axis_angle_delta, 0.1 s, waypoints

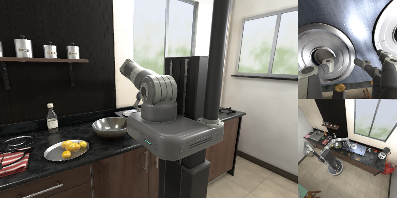R -277 -657 952, -1 0 -100, -98 18 1, 44, tips 0 -38 171, 30 95 176, 0 29 173, -30 95 177. Base. Camera 429 485 1346, -55 -81 -21, -83 56 1

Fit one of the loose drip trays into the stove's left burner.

position: 0.0 0.0 -0.8; rotation: -0.41 0.87 -0.27 0.7; gripper: 2.8; thumb: 0.0 2.1 -0.7; index: 0.0 0.1 -0.1; middle: 0.0 -2.8 -1.3; ring: 0.0 0.0 0.0
base: 0.0 0.0 0.0
